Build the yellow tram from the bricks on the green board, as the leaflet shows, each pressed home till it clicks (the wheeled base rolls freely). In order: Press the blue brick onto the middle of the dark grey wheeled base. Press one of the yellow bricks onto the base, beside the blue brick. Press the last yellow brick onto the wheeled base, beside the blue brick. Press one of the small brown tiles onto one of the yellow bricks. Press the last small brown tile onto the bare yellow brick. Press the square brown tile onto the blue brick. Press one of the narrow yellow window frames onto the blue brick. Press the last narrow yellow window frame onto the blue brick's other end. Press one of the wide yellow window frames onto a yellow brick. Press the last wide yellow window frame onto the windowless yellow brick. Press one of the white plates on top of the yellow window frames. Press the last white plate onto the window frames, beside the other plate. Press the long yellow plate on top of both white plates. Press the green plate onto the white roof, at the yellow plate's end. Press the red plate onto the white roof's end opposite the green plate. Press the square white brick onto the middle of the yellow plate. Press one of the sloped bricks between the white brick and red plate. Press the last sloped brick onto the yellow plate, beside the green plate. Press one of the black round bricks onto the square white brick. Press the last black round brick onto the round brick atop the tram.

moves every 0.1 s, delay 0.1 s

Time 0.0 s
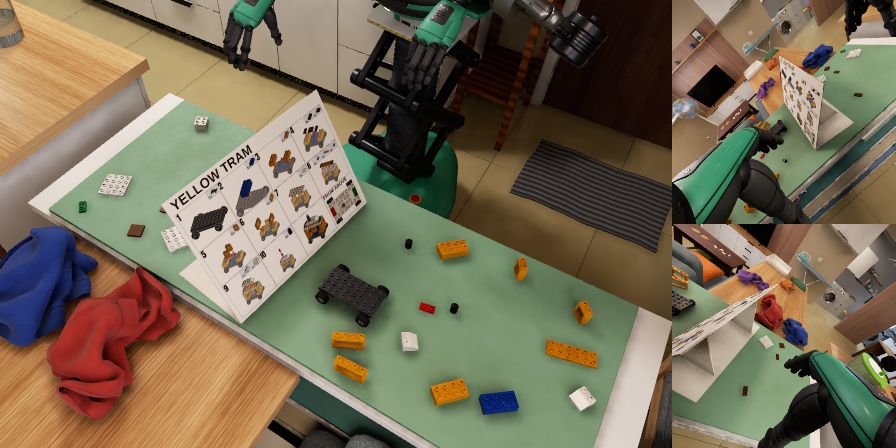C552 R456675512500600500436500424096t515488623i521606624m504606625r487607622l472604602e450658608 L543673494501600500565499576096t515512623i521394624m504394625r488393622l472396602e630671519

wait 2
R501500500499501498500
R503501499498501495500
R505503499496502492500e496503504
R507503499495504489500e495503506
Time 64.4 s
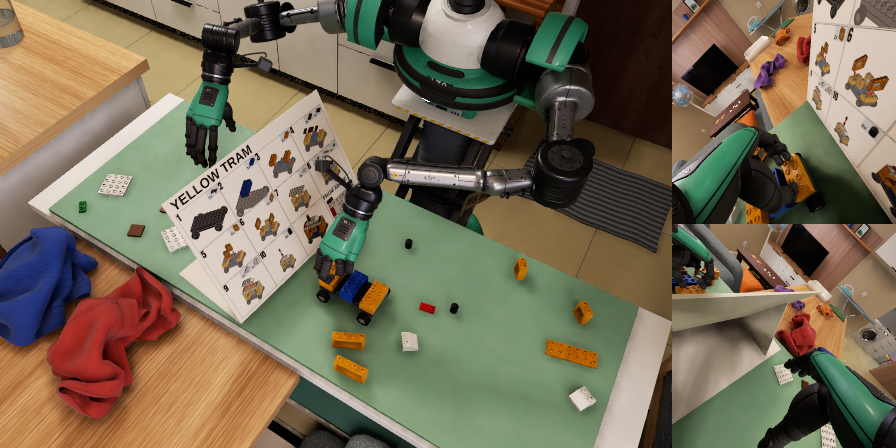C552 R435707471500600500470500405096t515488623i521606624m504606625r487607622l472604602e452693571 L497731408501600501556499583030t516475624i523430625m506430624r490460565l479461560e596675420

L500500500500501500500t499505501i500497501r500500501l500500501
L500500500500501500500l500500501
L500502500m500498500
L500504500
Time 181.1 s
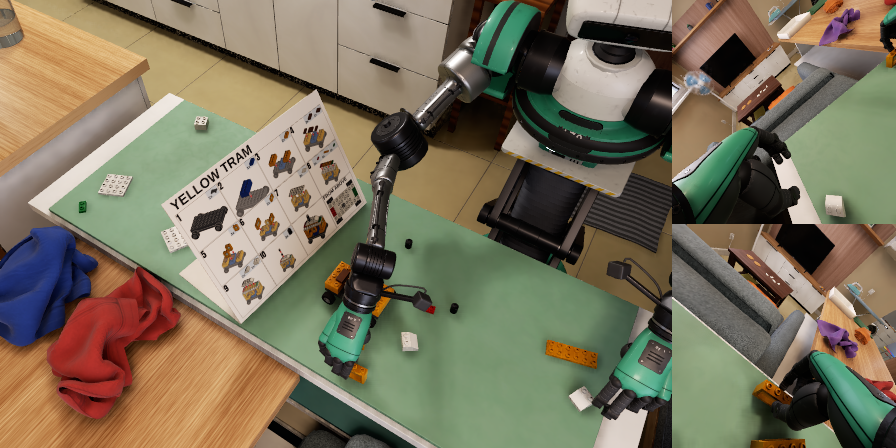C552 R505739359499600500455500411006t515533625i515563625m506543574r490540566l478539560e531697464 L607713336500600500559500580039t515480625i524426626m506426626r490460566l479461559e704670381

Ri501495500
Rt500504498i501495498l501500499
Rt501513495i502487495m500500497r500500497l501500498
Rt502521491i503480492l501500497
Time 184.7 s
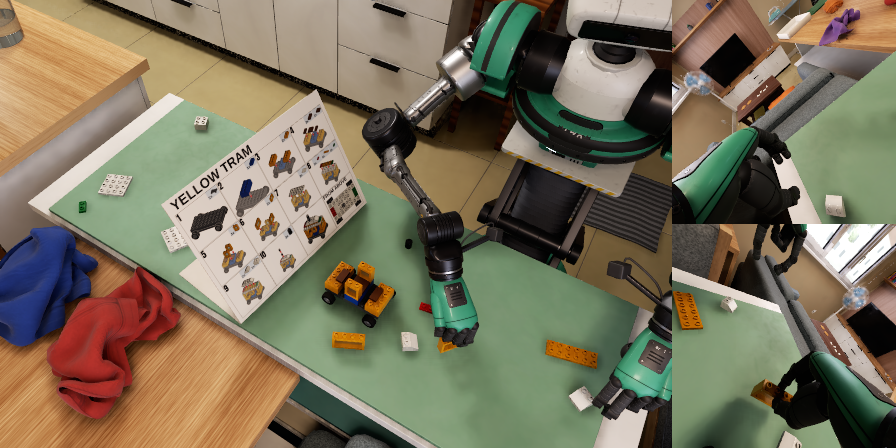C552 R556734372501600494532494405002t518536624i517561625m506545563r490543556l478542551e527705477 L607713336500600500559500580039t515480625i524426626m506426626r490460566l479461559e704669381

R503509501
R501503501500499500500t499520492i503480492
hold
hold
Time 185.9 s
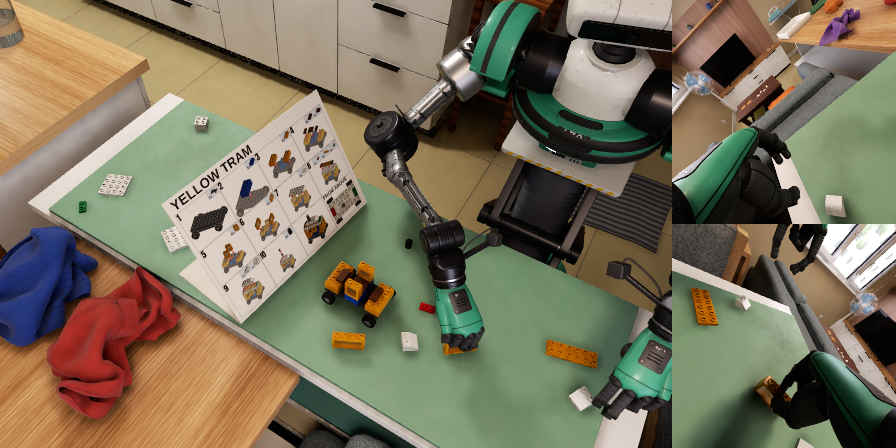C552 R558739372501600494534494406001t519536624i516560625m506545563r490543556l478542551e528707477 L607713336500600500559500580039t515480625i524426626m506426626r490460566l479461559e704669381

R499503501t498520492
R499503500
R500499500
hold
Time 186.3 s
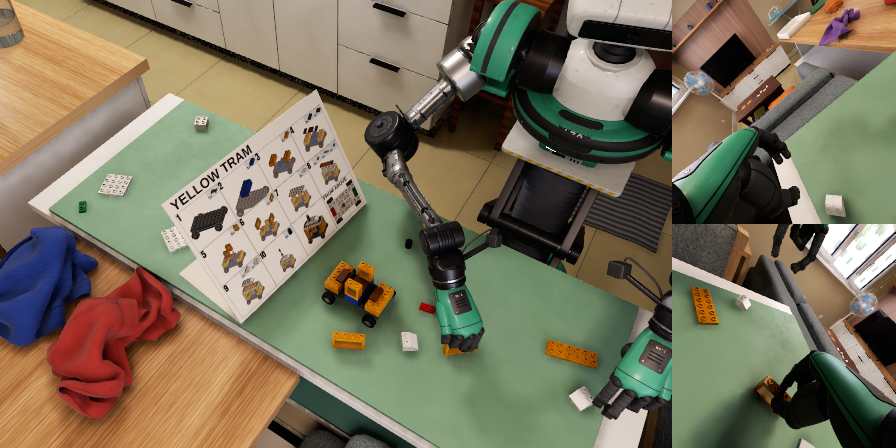C552 R558740372501600494534493406001t519536624i516561625m506545563r490543556l478542551e528707477 L607713336500600500559500580039t515480625i524426626m506426626r490460566l479461559e704669381

R499500500
hold
Ri504478491
hold
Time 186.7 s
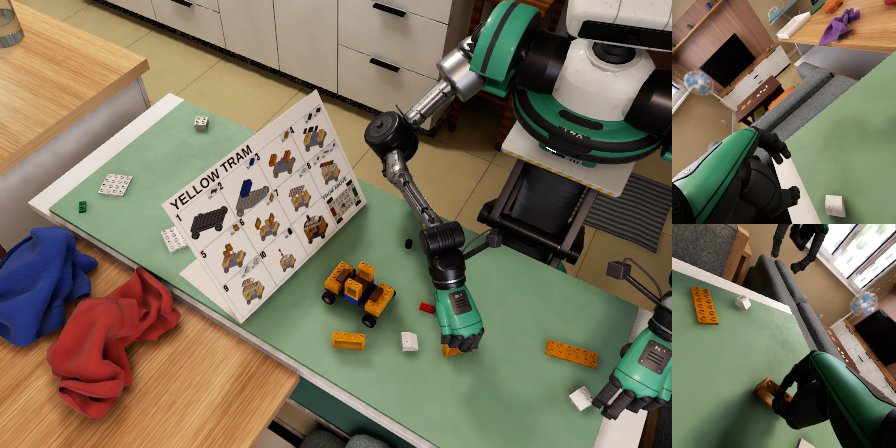C552 R558740372501600494534494406001t517536624i515561625m506545563r490543556l478542551e528707477 L607713336500600500559500580039t515480625i524426626m506426626r490460566l479461559e704669381

Lt500501500i499498500
Lt500507501i498490502m499510495
Lt500519501i496479501m499522479
Lt500527499i493474499m500528460
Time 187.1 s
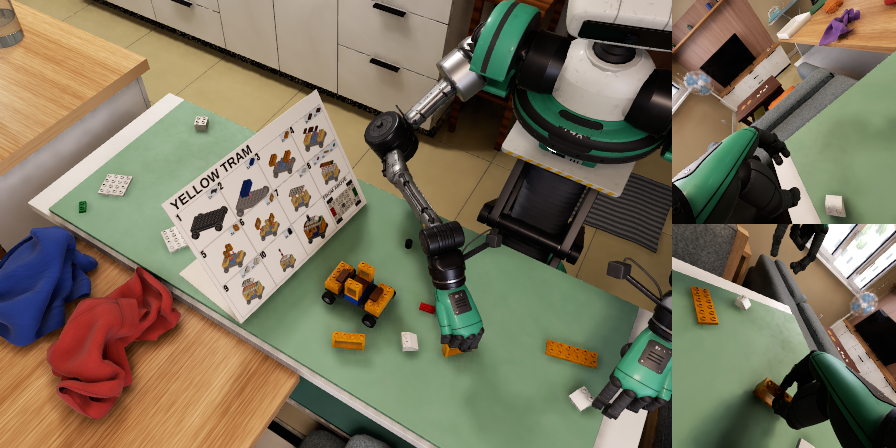C552 R558740372501600494534494406001t517536624i516561625m506545563r490543556l478542551e528707477 L607713336500600500559500580046t515488626i522416627m505437619r490460566l479461559e704669381

Rt499519493 Lt500525497i494479496m501520456
Li495488497m501507472
hold
Lm500500496
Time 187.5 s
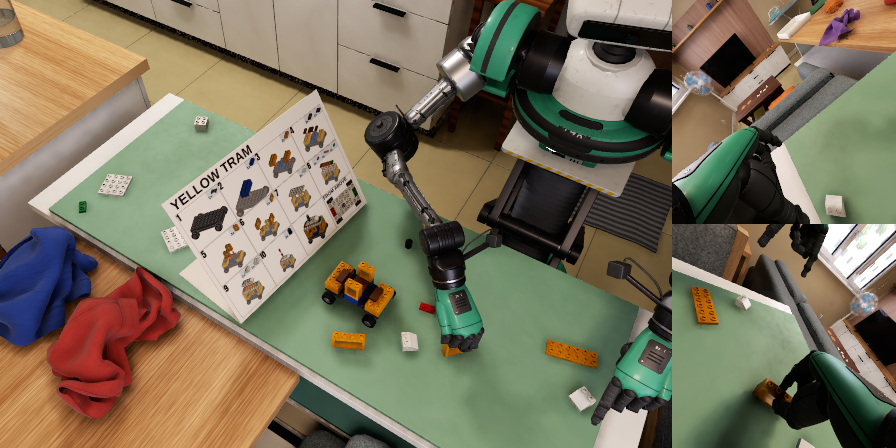C552 R558740372501600494534494406002t516536624i516560625m506545563r490543556l478542551e528707477 L607713336500600500559500580072t515512623i515394624m506456576r490460566l479461559e704669381

hold
hold
Lt500491502i500505502
hold
hold
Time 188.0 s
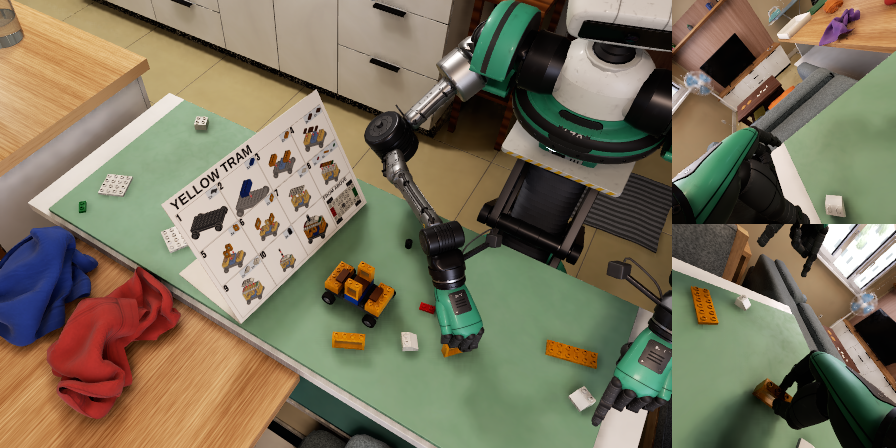C552 R558740372501600494534494406002t516536624i516560625m506545563r490543556l478542551e528707477 L607713336500600500559500580064t515506624i515398625m506456574r490460566l479461559e704669381

Lt500499501i500504501
Lt500492501i500510502m500500499r500500499l500500499
Lt500499500i500501500m500500501r499500500l500501500
Lt500495501i500505501m500500499
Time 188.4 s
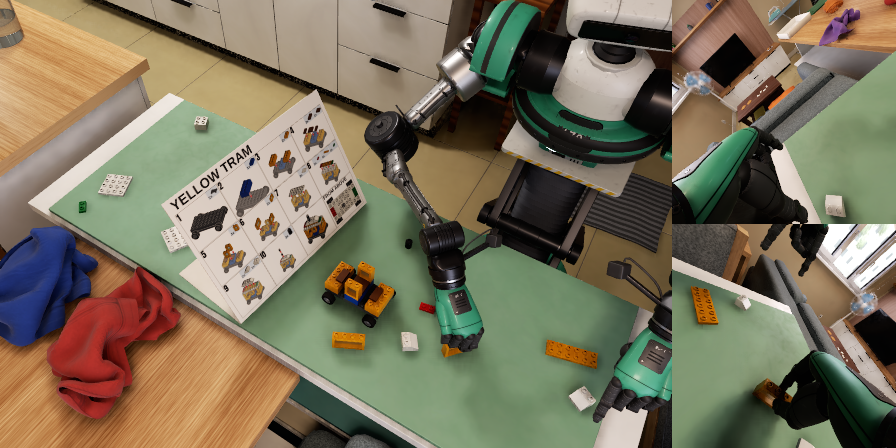C552 R558740372501600494534494406002t516536624i516560625m506545563r490543556l478542551e528707477 L607713336500600500559500580054t515500626i515405627m506456574r490460565l478461559e704669381

Lt501484501i501517501m500500497r500500498l501500498
Rt500510497i502489497 Lt500499500i500502500m500500499r501500500l501500500
Rt500499500i500499500 Lt500491500i500509501m500500499r500500498l501499499
Ri500501500 Lt499512498i499487498m500500502r500500502l500500501
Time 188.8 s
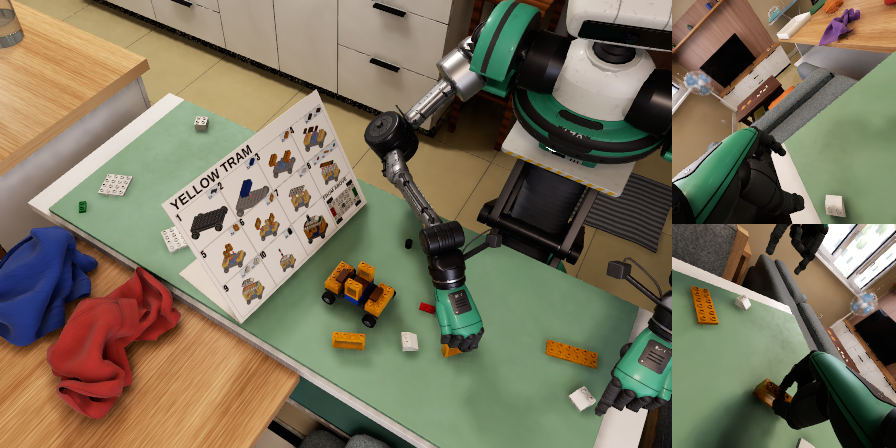C552 R558740372501600494534494406003t516535624i516561625m506545563r490543556l478542551e528707477 L607713336500600500559500580045t515494626i515411627m506456572r490460565l479461559e704669381

Rt500499500i500501500 Lm500500502l500500501
Rt500498500i500502500
Rt500498500i500502500
Rt500497500i500503500
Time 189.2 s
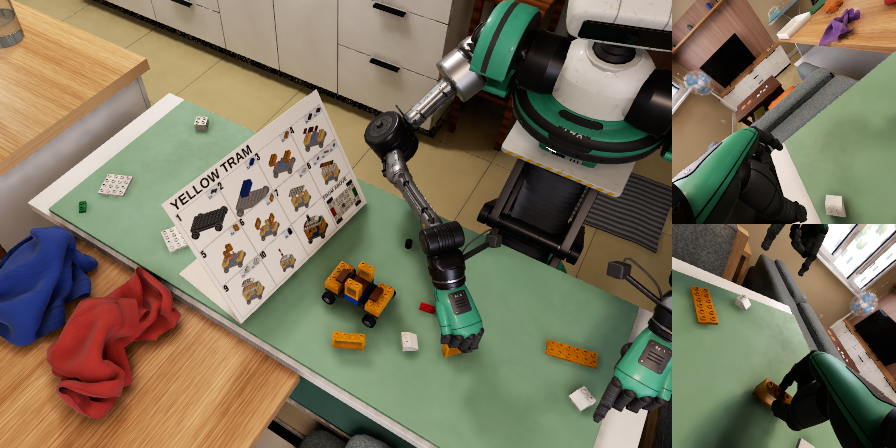C552 R558740372501600494534494406008t516532624i516564625m506545563r490543556l478542551e528707477 L607713336500600500559500580059t514503625i515403626m506456574r490460566l479461560e704669381

Rt500497500i500501500m500500502r500499502l500499501
Rt499497500m500497504r500500504l501497503
Ri499500500m500498507r500499505l500499504
R500496501m500500505r500499503l501498504
R500492501t500499500m500500503r500497504l501499506
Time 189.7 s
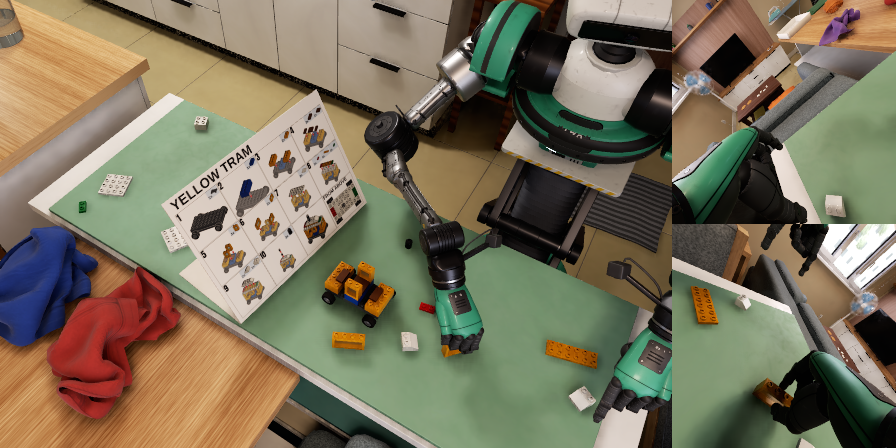C552 R558739372501600494534494406010t515529624i515565625m506543569r490542561l478540555e528707477 L607713336500600500559500580059t514503625i515403626m506456574r490460566l479461560e704669381

R500489500m500500502r500498504 L498497502t500496500i500504500
R500488500m500500502l500501503 L493492505500501500500
R499485501500501500500m500500502r500500502l500500501 L484494511500504500500i500504500
R495482503500502500500m500500502r500500502 L474501519500507500500t500498500
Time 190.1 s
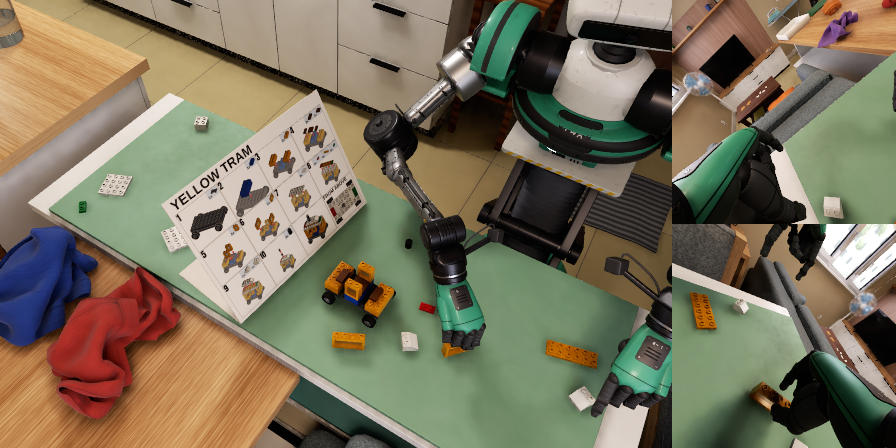C552 R558734372501600494534494406011t515528624i515565625m507543571r490540565l478539559e527705477 L604711339500600500561500579053t515499625i515407626m506456574r490460566l479461560e702669380

R488477507500505500500m500500502 L467509525500508500500t501487501i501513501m500500498r500500498l500500498
R478472513501509500500m500500502 L463512527500509500500t500497500i500502500m500500499r500500499l501500500
R470469518501511500500 L462514527500510500500t501486500i501514500m500500498r500500498l500500499e473503493
R467469521501512500500m500501502 L462515527500510500500t500506499i500494499m500500501r500500501l500500501e472503494
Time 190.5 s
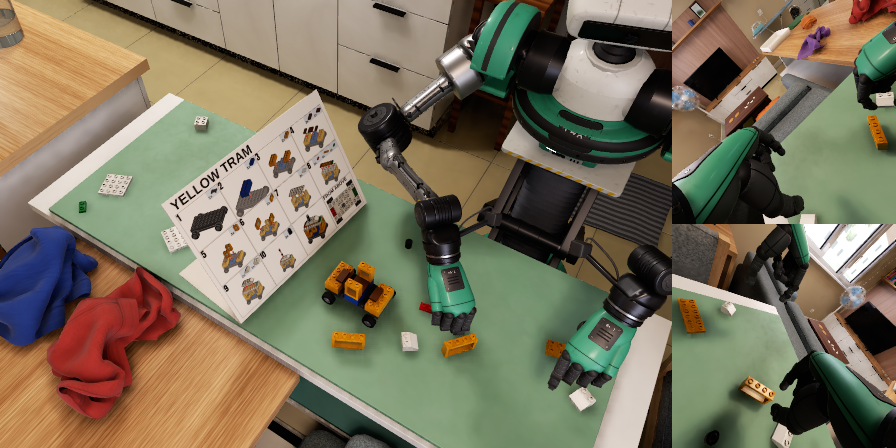C552 R549723377500600494522494403010t515528624i515565625m507542573r490540566l479539559e523702481 L589716350500600500572499570042t515492625i515414626m506456573r490460565l479461559e691671377

R465469522501513500500 L462515527500510500500e470505495
R464468522501513500500 L462515527500510501500e470506497
R464469522501513500500 L463515527500510501500
R464469522501513500500 L463516527500510500500
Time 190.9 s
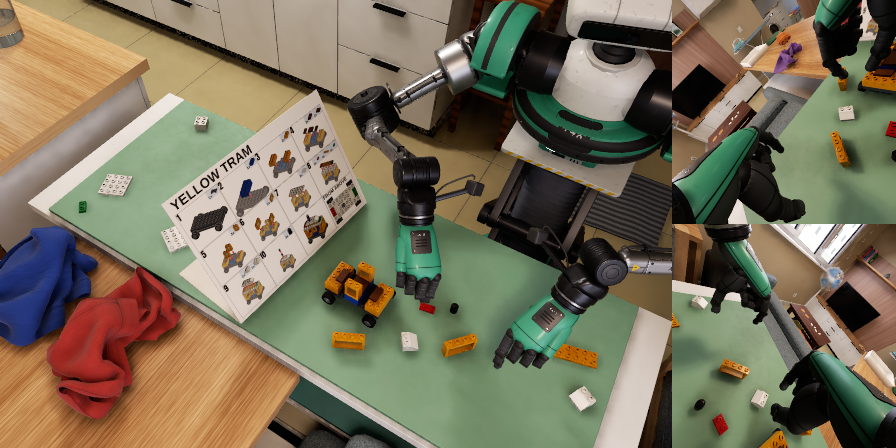C552 R533709386500600495503495400011t515528624i515565625m507543574r490540566l479539559e517695489 L572722361500600500581500558050t515498624i515409625m506456574r490460566l479461559e678673376

R465470522502513500500 L466519525500509500500
R464469522502513500500 L471520521499508501500
R464469522501513500500 L479519515499506501500
R464469522501513500500 L489517508500504500500
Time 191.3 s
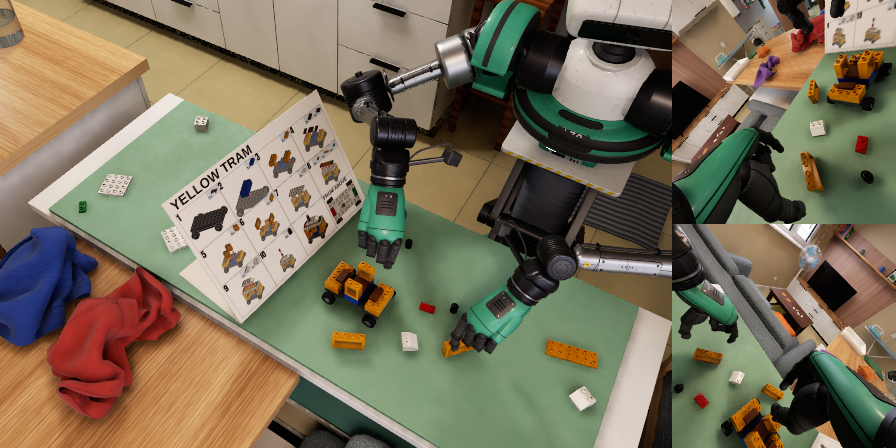C552 R517696396499600497483497401011t515528624i515565625m507543574r490540566l479539559e513689495 L559731370500600500588500548051t515498624i515409625m506456574r490460566l479461560e666678377

R465469522501513500500 L497512503
R465469522501514500500 L500506501
R464469522501514500500
R464469523502513499500e496481506
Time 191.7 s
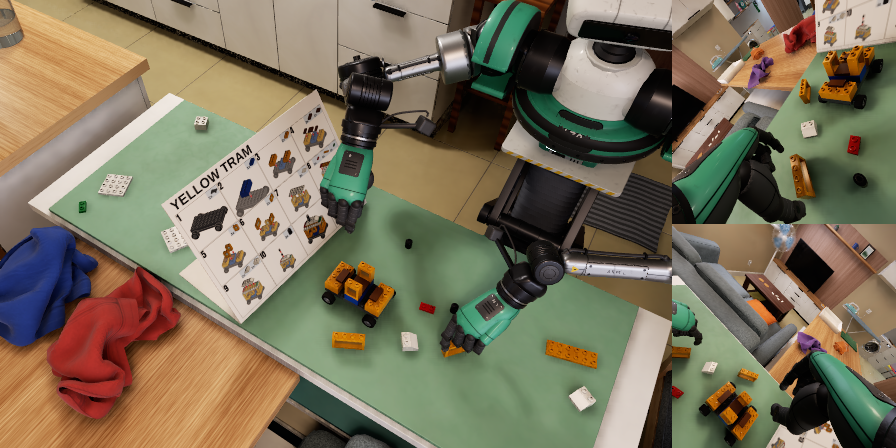C552 R502683405499600498463498407011t515528624i515565625m507543574r490540566l479539559e511683499 L558734371501600500588500547051t515498624i515409625m506456574r490460566l479461560e665679377

R466471521501512499500
R469474519501511500500
R475479515501509500500
R482484511501507500500
